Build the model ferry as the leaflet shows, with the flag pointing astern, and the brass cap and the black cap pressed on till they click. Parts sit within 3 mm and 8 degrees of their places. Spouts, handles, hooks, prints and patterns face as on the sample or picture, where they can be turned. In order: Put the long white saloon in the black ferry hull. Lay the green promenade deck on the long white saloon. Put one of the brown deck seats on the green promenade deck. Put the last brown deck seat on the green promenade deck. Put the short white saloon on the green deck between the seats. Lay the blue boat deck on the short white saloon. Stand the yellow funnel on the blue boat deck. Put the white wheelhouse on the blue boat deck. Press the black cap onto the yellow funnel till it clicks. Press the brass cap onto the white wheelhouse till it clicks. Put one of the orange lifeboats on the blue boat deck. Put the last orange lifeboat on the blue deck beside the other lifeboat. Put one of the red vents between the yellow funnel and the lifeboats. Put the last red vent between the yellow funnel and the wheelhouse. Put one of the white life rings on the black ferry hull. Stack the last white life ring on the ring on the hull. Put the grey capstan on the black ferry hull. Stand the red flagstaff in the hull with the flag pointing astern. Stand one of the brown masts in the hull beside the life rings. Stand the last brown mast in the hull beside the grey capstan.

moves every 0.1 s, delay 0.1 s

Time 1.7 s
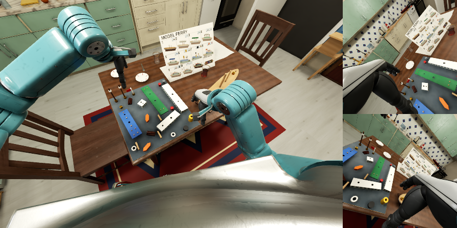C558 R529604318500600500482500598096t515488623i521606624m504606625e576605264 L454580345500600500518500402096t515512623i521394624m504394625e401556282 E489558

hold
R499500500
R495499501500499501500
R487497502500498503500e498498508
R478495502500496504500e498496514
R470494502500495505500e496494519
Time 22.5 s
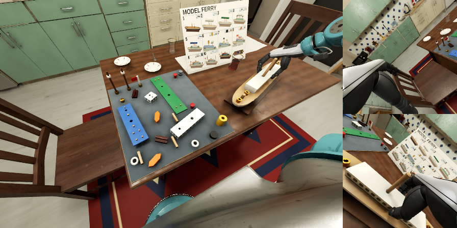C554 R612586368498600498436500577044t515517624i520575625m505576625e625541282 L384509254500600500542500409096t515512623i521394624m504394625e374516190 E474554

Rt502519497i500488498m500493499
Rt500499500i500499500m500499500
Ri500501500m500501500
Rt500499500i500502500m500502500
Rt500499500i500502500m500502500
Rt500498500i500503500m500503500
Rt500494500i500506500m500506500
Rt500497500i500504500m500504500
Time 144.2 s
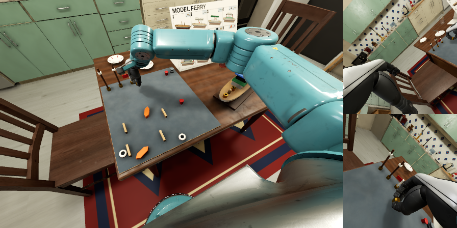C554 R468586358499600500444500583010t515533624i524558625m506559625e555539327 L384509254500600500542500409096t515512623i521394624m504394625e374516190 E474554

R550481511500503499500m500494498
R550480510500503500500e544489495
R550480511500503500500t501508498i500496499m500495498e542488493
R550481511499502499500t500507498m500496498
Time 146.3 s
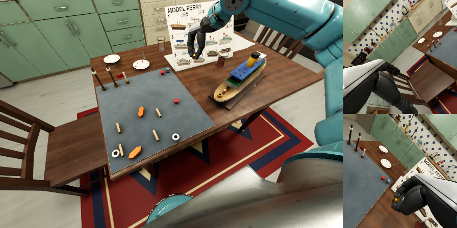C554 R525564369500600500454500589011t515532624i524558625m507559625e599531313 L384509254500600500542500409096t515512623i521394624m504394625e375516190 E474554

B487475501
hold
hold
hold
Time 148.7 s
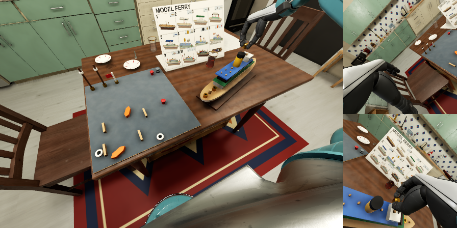C554 R581560380500600499463500593010t515533624i524557625m506558624e617533295 L384509254500600500542500409096t515512623i521394624m504394625e374516190 E474554

R509509502t500507498m500496498
hold
R500500500
Ri500497499m500496499
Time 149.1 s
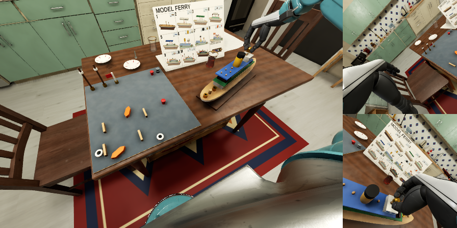C554 R586564381500600499463500593011t515532624i523557625m506558624e618534294 L384509254500600500542500409096t515512623i521394624m504394625e374516190 E474554

hold
hold
hold
hold
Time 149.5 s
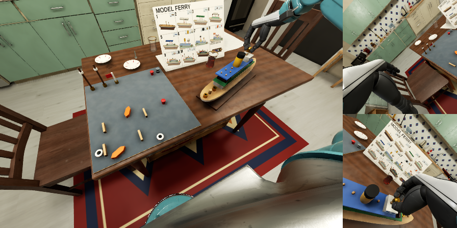C554 R586564381500600500464500593011t515532624i524557625m506559625e619534294 L384509254500600500542500409096t515512623i521394624m504394625e375516190 E474554

R499500500
hold
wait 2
R499502499500500499500
R498503498501500498500
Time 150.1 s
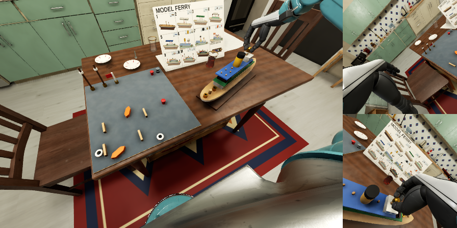C554 R586564381500600500464501593011t515532624i524557625m506559625e618534294 L384509254500600500542500409096t515512623i521394624m504394625e374516190 E474554

R498505499
R499506499
R500508500
R500508500
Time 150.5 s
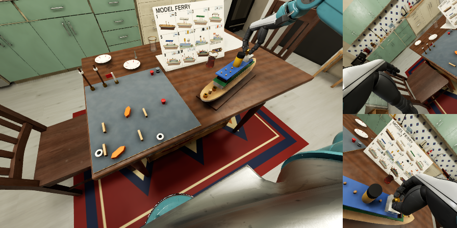C554 R585566381502600500464500593011t515532624i524557625m506559625e619534293 L384509254500600500542500409096t515512623i521394624m504394625e375516190 E474554

hold
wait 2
Rt501507498
Rt500502500i500499500m500499500
Rt500499500i500501500m500501500
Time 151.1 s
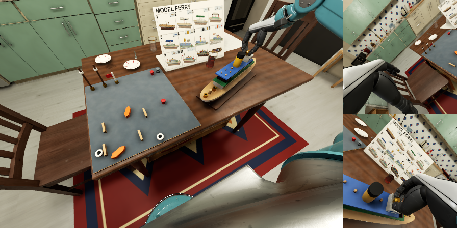C554 R585567381502600501464500593010t515532624i524557625m506559625e619534293 L384509254500600500542500409096t515512623i521394624m504394625e374516190 E474554

Rt500499500i500502500m500502500
Rt500498500i500503500m500502500
R500501500t500498500i500503500m500502500
Rt500498500m500502500
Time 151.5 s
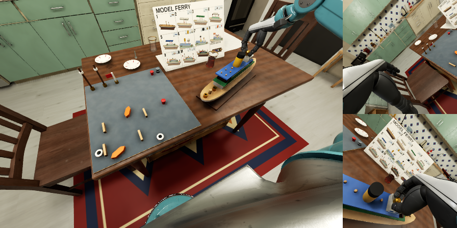C554 R585568381502600500464500593014t514530624i524559625m506561625e619534293 L384509254500600500542500409096t515512623i521394624m504394625e374516190 E474554

Ri500503500m500503500
R500499500t501500500i500503500
R500496500
R500492500i500502501
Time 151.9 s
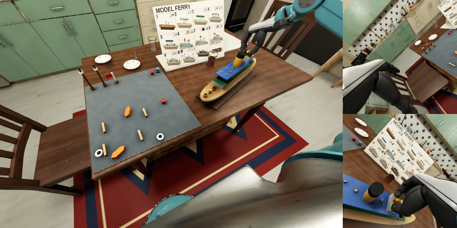C554 R585567381502600500464500593020t515529624i524563625m506564625e619534293 L384509254500600500542500409096t515512623i521394624m504394625e375516190 E474554

R500490500
R500489500t500503500i500499500m500497500
R501491501500500501500t500505500i500495500m500495500
R502494502500500502500t500505500i500494500
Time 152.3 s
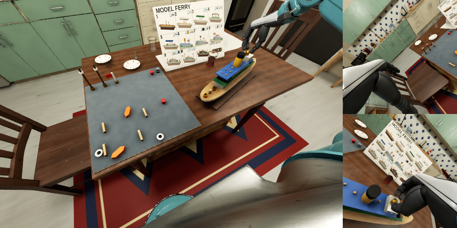C554 R585563381502600500464500593018t515530624i524563625m506563625e619534294 L384509254500600500542500409096t515512623i521394624m504394625e375516190 E474554

R501497501t500505500m500495500
Rt500504500i500494500m500495500
R500501500t500504500i500494500m500495500
R500502500t500504500i500494500m500495500
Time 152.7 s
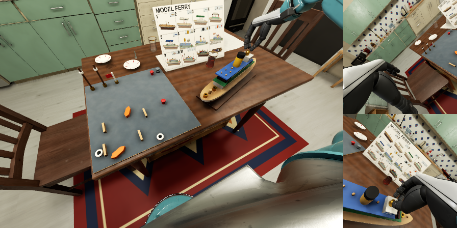C554 R586562381500600500464500593004t515536624i524555626m506556625e619533294 L384509254500600500542500409096t515512623i521394624m504394625e375516190 E474554

R500503500t500504500i500495500m500495500
R500503500t500505500
R500504500t500505500
R500504500t500503499i499496499m500498499
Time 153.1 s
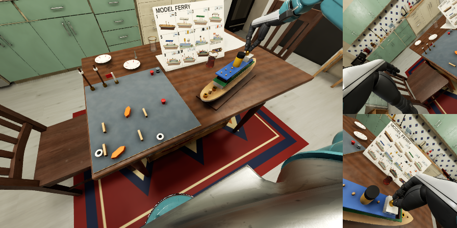C554 R586563381500600501464499593000t515540625i524551626m506552625e619534294 L384509254500600500542500409096t515512623i521394624m504394625e375516190 E474554

R501506500t500505497i498495498m500497498
R501509500
R501511499m500498499
R501514499
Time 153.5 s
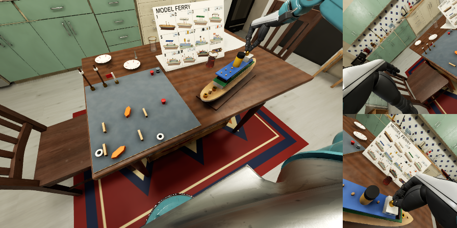C554 R586564382500600502464498593000t515540624i523549625m506551624e619534294 L384509254500600500542500409096t515512623i521394624m504394625e375516190 E474554

R501518499
R501520499
R501521500
hold
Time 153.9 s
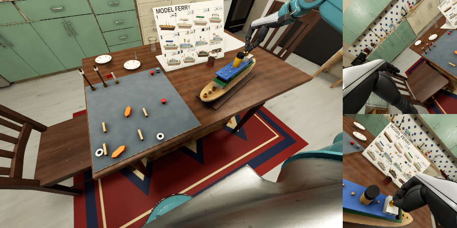C554 R586564382499600503464497593000t515540623i523549625m506551624e619534294 L384509254500600500542500409096t515512623i521394624m504394625e375516191 E474554

hold
R501522500
R501523500
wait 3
R501525500
R501526500
R501503503500500500500 L501500504
hold
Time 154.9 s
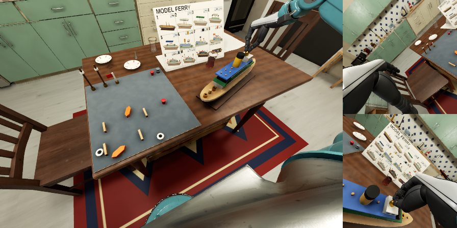C554 R586564382500600502464498593000t515540623i523549625m506551624e619534294 L384509254500600500542500409096t515512623i521394624m504394625e375516191 E474554

hold
Rt500507498i500498499
hold
hold
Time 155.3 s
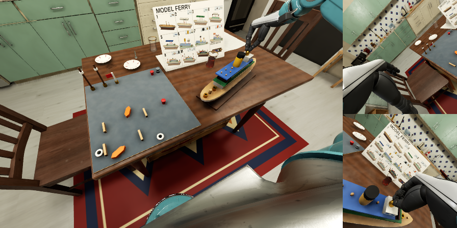C554 R586563382499600503464497593000t515539624i524549625m506550624e619534293 L384509254500600500542500409096t515512623i521394624m504394625e375516190 E474554

R501501501498500500500
R501497500497500500500
R501496500
R500497500499500499500
Rt501506498m500498499
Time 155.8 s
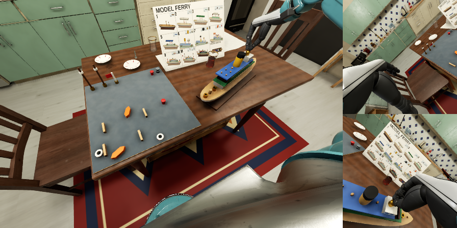C554 R586562382499600500464500593000t515541623i524549625m506550624e618534294 L384509254500600500542500409096t515512623i521394624m504394625e375516190 E474554

Rt501507498i499497499
Rt500502500i499499500m500501500
Rm499500500
hold
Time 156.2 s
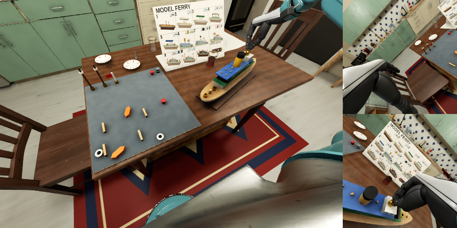C554 R586562382500600500464500593000t515541624i524550625m507551624e618534295 L384509254500600500542500409096t515512623i521394624m504394625e374516190 E474554

Rm500499500
hold
hold
hold
R501501500
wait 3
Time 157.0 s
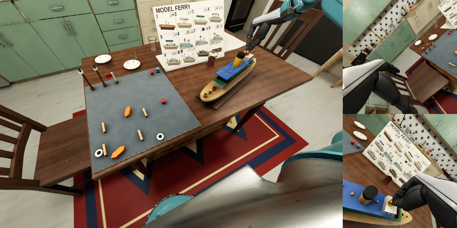C554 R586562382500600500464500593000t515541624i523550626m506550625e618534295 L384509254500600500542500409096t515512623i521394624m504394625e374516190 E474554

R500501498i500499499
R500501496t500497500i501505500m500505500
Rt500490500i501512501m500513501
Rt500486501i501514501m500516501
Rt500488500i500514500
